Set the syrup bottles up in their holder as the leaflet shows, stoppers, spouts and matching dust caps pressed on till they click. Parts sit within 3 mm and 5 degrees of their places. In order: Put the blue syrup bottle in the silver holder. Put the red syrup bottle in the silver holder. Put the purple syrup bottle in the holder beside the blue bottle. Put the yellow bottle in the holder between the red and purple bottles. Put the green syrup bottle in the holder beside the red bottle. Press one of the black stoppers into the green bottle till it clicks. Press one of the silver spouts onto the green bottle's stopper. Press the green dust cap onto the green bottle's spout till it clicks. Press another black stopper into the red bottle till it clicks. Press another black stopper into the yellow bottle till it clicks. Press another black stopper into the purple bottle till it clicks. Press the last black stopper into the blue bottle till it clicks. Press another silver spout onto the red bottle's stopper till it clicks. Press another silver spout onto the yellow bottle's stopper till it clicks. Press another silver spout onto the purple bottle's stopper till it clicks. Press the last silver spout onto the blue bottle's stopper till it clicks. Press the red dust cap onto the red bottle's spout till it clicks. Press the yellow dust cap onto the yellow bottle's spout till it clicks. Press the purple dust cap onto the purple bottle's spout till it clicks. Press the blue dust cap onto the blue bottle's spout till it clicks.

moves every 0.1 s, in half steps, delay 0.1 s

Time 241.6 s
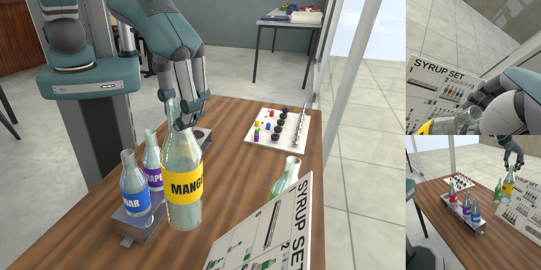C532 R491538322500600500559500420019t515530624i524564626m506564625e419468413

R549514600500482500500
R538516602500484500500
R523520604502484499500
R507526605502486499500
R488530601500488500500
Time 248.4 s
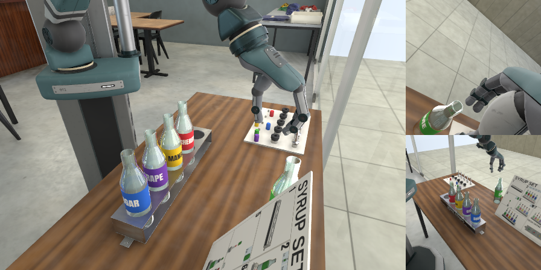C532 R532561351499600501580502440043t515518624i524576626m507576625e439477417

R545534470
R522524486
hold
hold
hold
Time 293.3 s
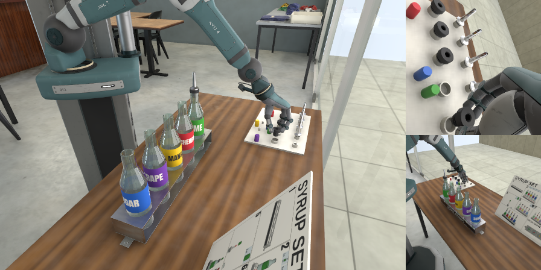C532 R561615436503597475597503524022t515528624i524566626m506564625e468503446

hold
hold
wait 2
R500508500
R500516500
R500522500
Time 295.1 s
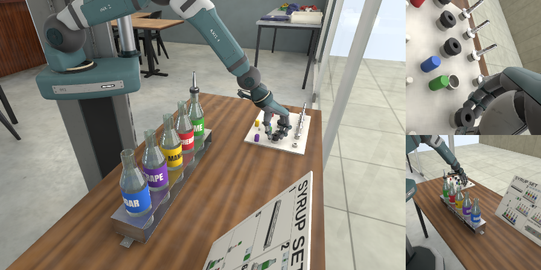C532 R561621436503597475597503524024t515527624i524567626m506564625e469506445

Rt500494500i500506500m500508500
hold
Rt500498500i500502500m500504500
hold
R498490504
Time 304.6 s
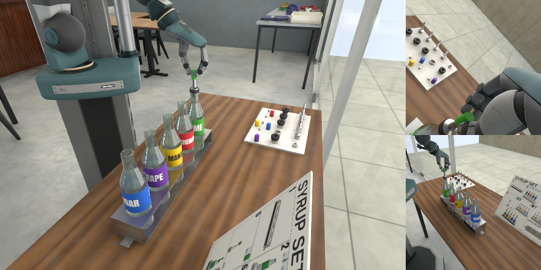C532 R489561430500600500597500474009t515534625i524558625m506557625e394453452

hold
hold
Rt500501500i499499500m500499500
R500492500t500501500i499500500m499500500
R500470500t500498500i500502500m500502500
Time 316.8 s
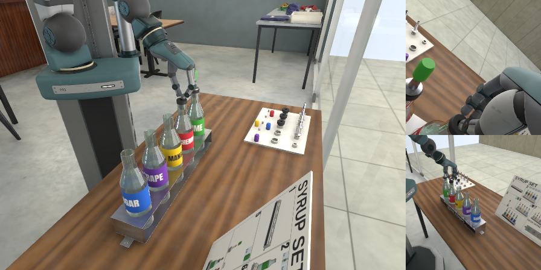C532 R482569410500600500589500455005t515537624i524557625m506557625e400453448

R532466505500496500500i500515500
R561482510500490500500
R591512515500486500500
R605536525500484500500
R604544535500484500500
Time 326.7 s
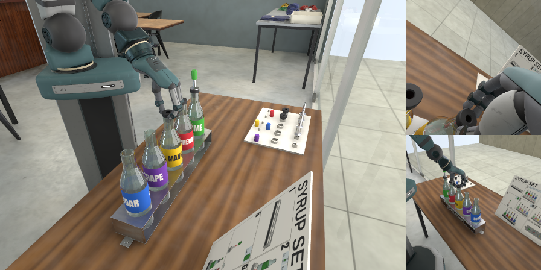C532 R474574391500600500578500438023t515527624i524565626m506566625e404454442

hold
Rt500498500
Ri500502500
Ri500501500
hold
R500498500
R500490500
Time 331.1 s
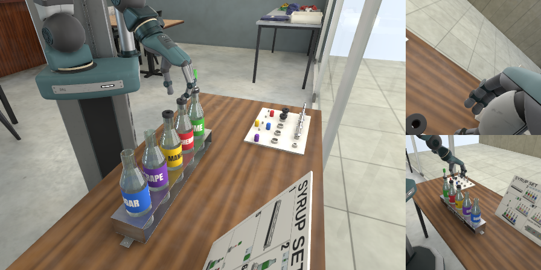C532 R483563398500600500584500447035t515522624i524572625m507572625e400453446

R592534578502474499500
R591540577502476499500
R591542577501476497500
R589544578501478497500
R588542576502480499500
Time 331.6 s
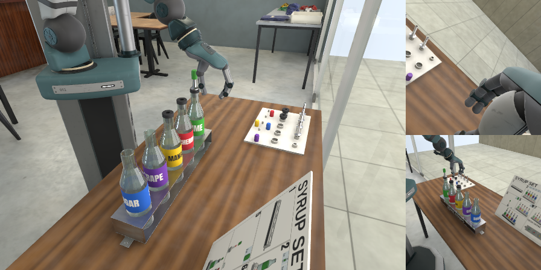C532 R506572416499600500595501467038t515521624i524573625m507573625e418458443

R588542576502480499500
R588544576501480497500
R588544576501482497500
R588544576501482497500
R588544576501484497500
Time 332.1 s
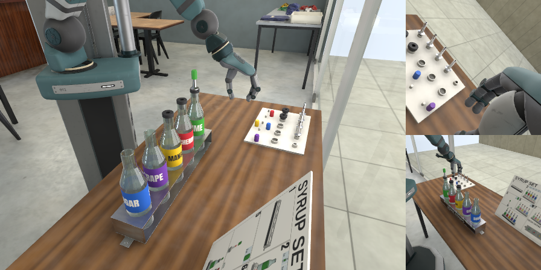C532 R528582434499600500599501484038t515521624i524573625m507573625e438467445

R587544574502484499500
R587542574502486499500
R587544574501486497500
R586544573501488497500
R586544573501488497500
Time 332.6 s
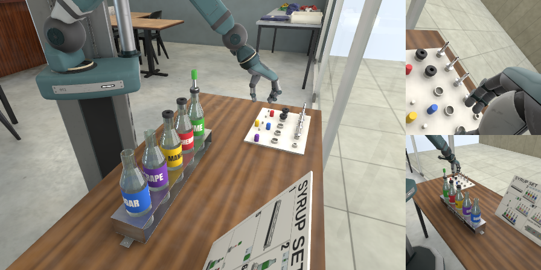C532 R551593452499600500600501498038t515521624i524573625m507573625e455483451

R586546573501488497500
R585548571501490497500
R580550567502490499500
R564546554501492497500
R545538540501494497500
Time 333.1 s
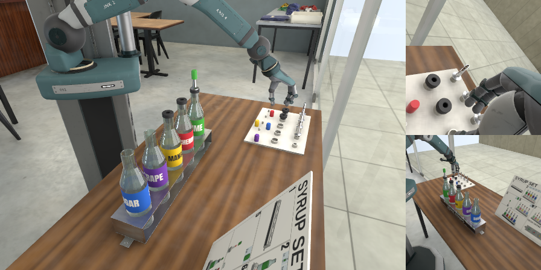C532 R572605470499600500600501507038t515521624i524573625m507573625e469506459

R524522522
hold
hold
R500500500
hold
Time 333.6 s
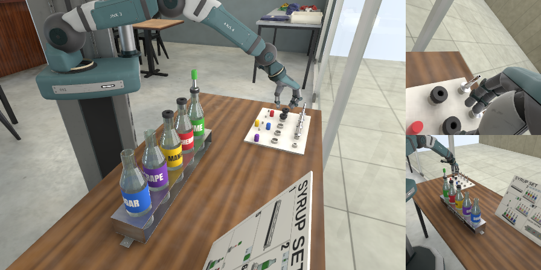C532 R578610475500600500600500510038t515521624i524573625m507573625e473516461

R500504500t500502500
R500524500t500501500i500499500m500499500
R500548500
R500554500
R499542498
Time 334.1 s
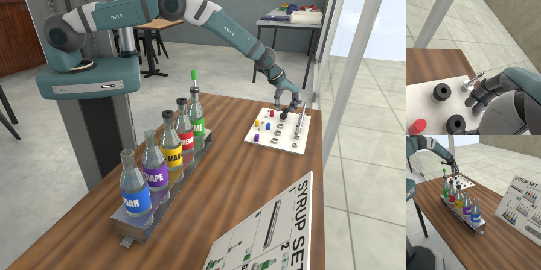C532 R579615475500600500600500510036t515522624i524572625m507573625e473520461

R499522498
hold
hold
hold
hold
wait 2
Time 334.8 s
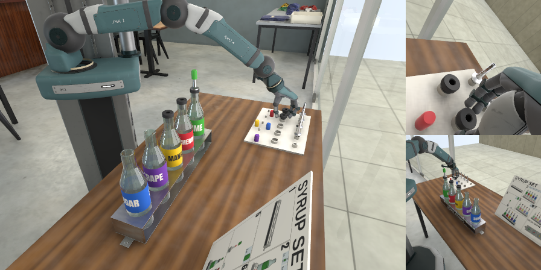C532 R579621475500600500600500510036t515522624i524572625m507572625e474524461

R499498503
hold
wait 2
Rt500505500i500495500m500495500
hold
Rt500505500i500495500m500495500
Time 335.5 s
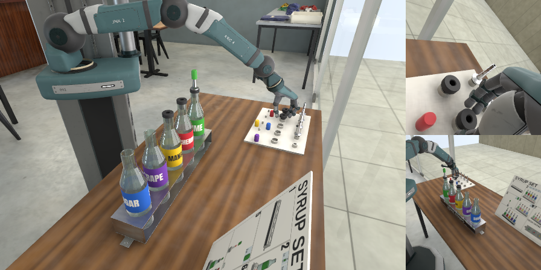C532 R579621476500600500600500510032t515524624i524570625m507570625e474524461

Rt500504500i500495500m500495500
Rt500504500i500496500m500496500
Rt501512497i499494499m499494498
Rt502525491i498489496m499489495
Rt502528489i498488495m499488494
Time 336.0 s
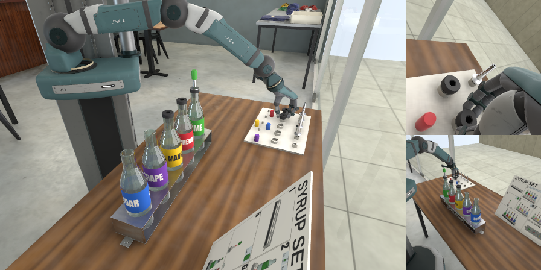C532 R579621476500600500600500510022t516528624i524565626m506566625e474524461

R499486498t502523491i499490496m500489495
R497462495t501522493i499488497m500487496
R481440482500502500500t501520493
R458434461500506500500i498489497m499488495
R439436444500508500500t501518494i498491497m499490496
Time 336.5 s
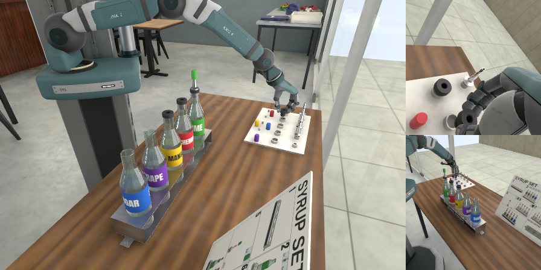C532 R576613473500600500600500509020t516530624i525563625m507566626e473517461

R431444435501510502500t500515496i498493498m499491497
R426450431499510503500t500513496i499494498m499493497
R422456429499512503500t500512497i499495499
R421458427499512503500m500493498
R422460424499512503500m500493498
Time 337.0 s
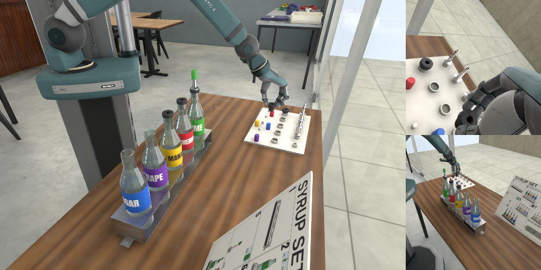C532 R558599457501600500600499500021t515529624i524564625m506565625e462492454

R423462426498514501500
R423462426500514500500
R422462424501514502500
R422462424499516503500t500511497i499495498m500494497
R422462424499516503500
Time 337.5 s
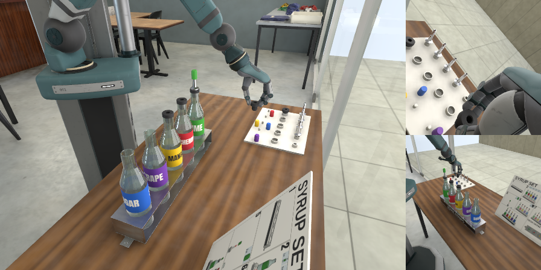C532 R538589438501600500599499487021t515529624i524564625m506566626e448476447

R424462423499516503500i499496499m500494498
R422462422498518501500t500513497i499495499m500493498
R421462423500520500500t501516496i499493498m500492497
R422462424501520502500m500491497
R422462424499520503500t501514496
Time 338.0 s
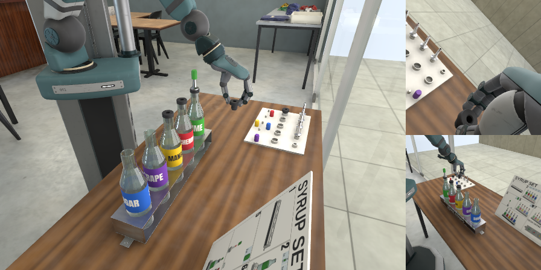C532 R518580420501600500596499472021t515529624i524564625m507566625e432464442

R422462422499520503500t501513496i499494498m499492497
R420462421498522501500
R421462423500524500500t501512497i499495499
R420462421501524502500
R421462420499524503500t501514496
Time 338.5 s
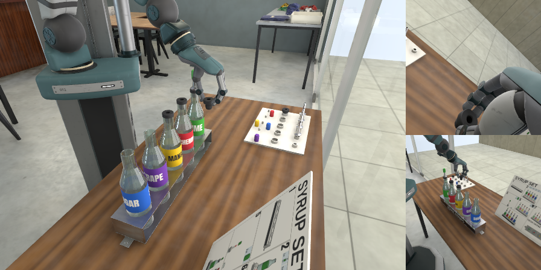C532 R498570402501600500589499454021t515529624i524564625m506565625e415457441

R420464421498524501500t500514496i499494498
R420466421498526501500t500513496
R416470419501528502500
R415480417501528502500
R416496419498528501500
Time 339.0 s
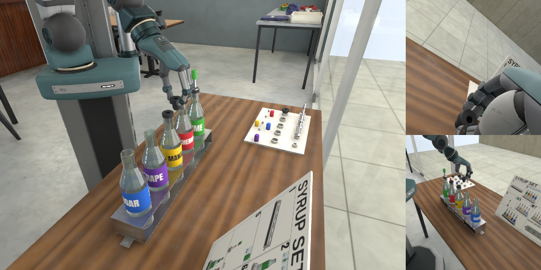C532 R479561384501600501576500435021t515529624i524564625m506565625e402454443

R429514432498524501500t501515496i499494498m500492497
R452532452498516501500t501516496m500491497
R472534473i499493498
hold
hold
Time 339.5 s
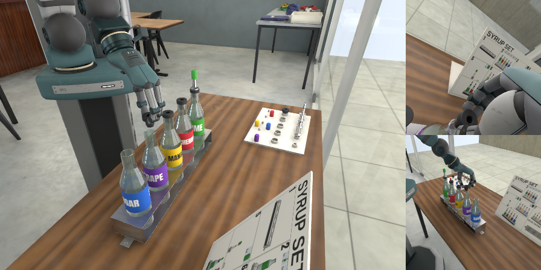C532 R466566372500600500566500425021t515529624i524564625m506565625e401454440

R496500498500502500500
R498500497t500514496i499494499m500492497
Rt500513496i499495499
R501502497m500493497
R501508497t500512497
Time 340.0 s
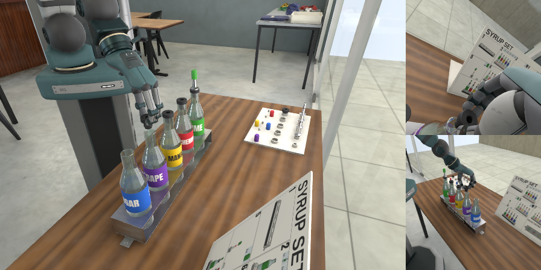C532 R466567372500600500565500424021t515529624i524564625m506565625e402454440

R502514496t500511497
R501518497
R500518500t501512497
R500518500
R501520502
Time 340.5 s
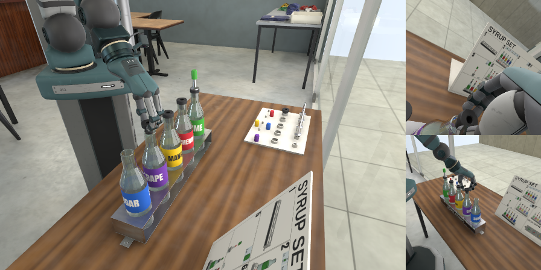C532 R466570371500600500565500424021t515528624i524563625m506565625e404455437

R499526503t500514496
R500522500t500516495i499494498m500493498
Rt500515496
hold
hold
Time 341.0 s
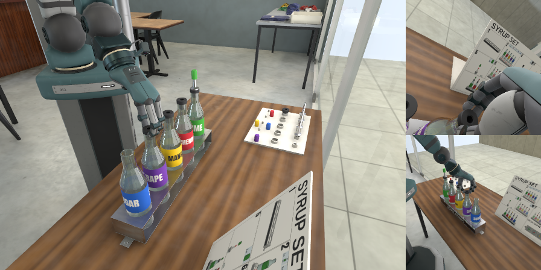C532 R466574371500600500565500424021t515529624i524564625m507566625e406456435

hold
Rt500507498i500497499m500496498
R500502500t501500500i500501500m500499500
Rt500498500i500502500m500502500
Rt500496500i500504500m500504500
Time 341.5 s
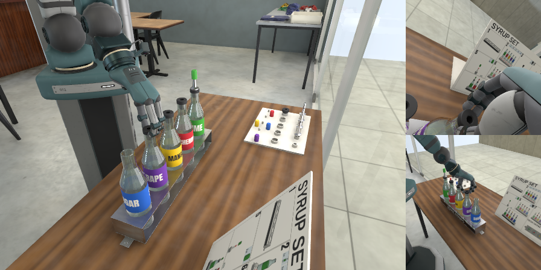C532 R466574371500600500565500424023t515527624i524564625m507566625e406456435

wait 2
Ri500502500
Ri500502500
hold
R500498500
R500490500
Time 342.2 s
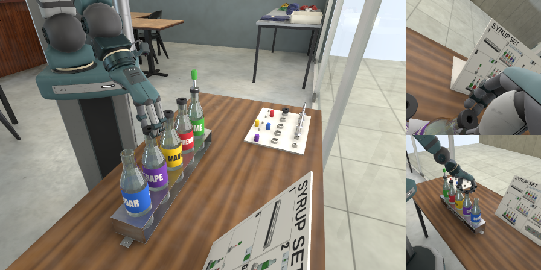C532 R466574371500600500565500424031t515524624i524569625m507570625e406456435

R500478500
R500478500
R500486500
hold
R500500500
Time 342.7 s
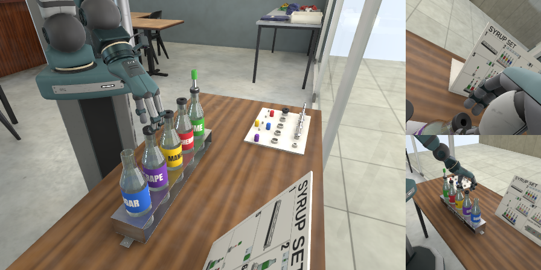C532 R466570371500600500565500424031t515524624i524569625m507570625e404455437

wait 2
R500498500t500505500i500495500m500494500
R500496500t500512500i500489500m500488500
Ri500489500m500488500
Rt501504499i499498499m500498499
R500502500t502516495i498493498m499493497
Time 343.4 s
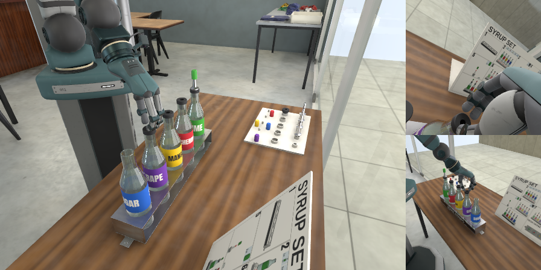C532 R466570371500600500565500424013t515533624i524561625m507560625e404455437

R500504500t501503499i499498500m500497499
R500506500t501514495i499491498m499491497
R500506500t502520491i498488496m499488495
R500514500t499495503i501501501m500502502
R498522501t499492503i501503501m501504502
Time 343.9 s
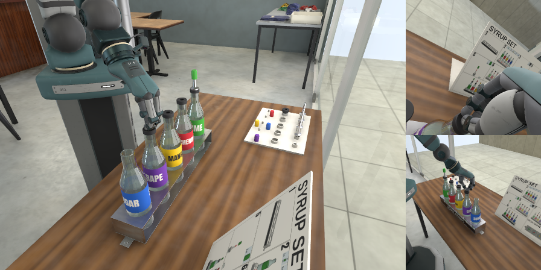C532 R466571371500600500565500424000t516546620i523554624m506552622e404455437

R498526501t500493502i501502501m501504502
R498530501t499491503i501505502m501505502
Rt499490504i502506503m500505503
R497524502t500494503i501505502m500503502
R497506502t500499501i500502501m500500501
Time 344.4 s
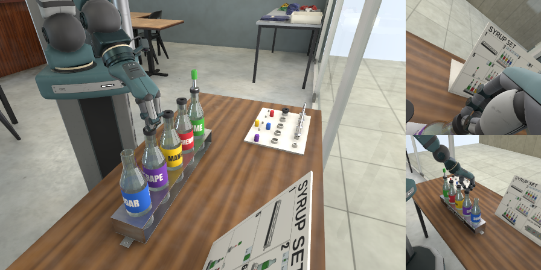C532 R467572371502600499565498424000t516543622i523553623m506554623e405455436

R498488501t500502500i500501500m500499500
R500486500t500501500m500499500
R500488500t500494502i501503501m500503501
hold
hold
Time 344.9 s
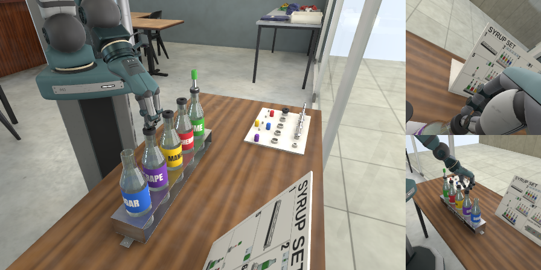C532 R466570371500600500565500424000t516543623i523555624m506554624e404455438

R510478501500498500500t500491501i500506501m500507501
R526456500500494500500t500481500i500518500m500518500
R558452500500488500500m500518500
R588462502500484500500
R605476503500482500500m500505500
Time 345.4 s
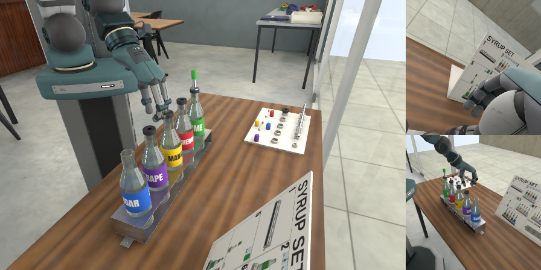C532 R472563371500600500568500427032t515524625i524571625m506571625e403454439

R610484504500482500500t500498500
R611492506500484500500
R609496505500486500500
R587506505499488498500
R564512506499492498500
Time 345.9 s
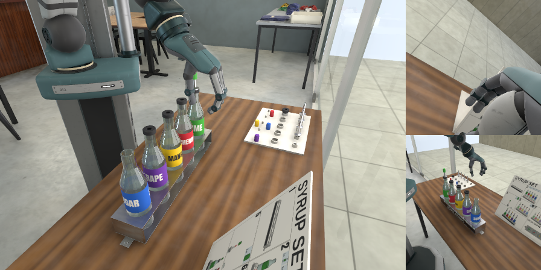C532 R499559371499600500579501438042t515518624i524575625m506575625e416459433

R534510504
hold
hold
R499500503
hold
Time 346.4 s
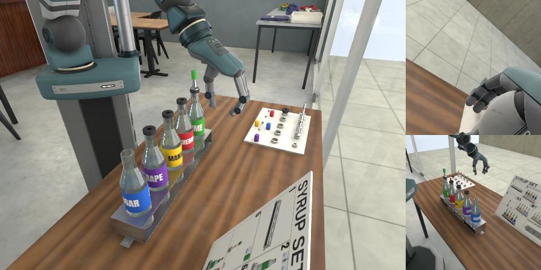C532 R508560372500600500581500441042t515518624i524575625m506575625e421462430

hold
B500500496
B500500485
B500500469
R499500498 B500500453
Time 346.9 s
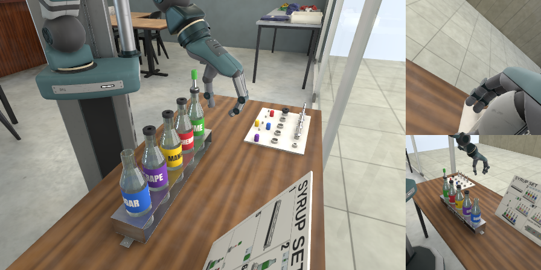C532 R506560370500600500580500440042t515518624i524575625m506575625e421462430

R498500497 B500500440
B500500431
B500500427
B500500426
B500500431
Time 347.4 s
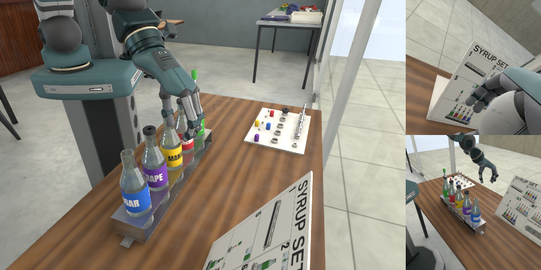C532 R483561347500600500565500424042t515518624i524575625m506575625e412462423

B500500439
B500500451
B500500466
B500500482
R502500501 B495500495
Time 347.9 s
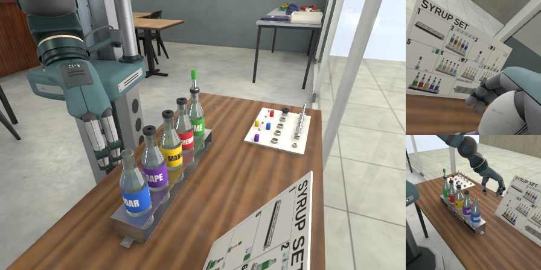C532 R457561330500600500549500413042t515518624i524575625m506575625e403462419

B485500501
B471500502
B457500501
R500498504 B447500500
B440500500
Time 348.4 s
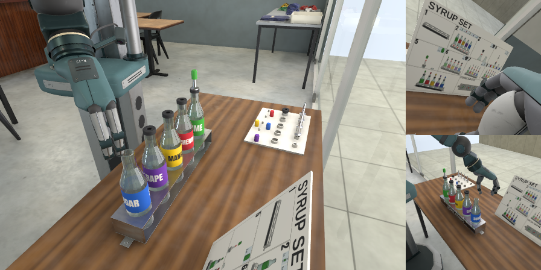C532 R458561340500600500548500412042t515518624i524575625m506575625e405462430

B435500500
B435500500
B439500500
B446500500
B457500500
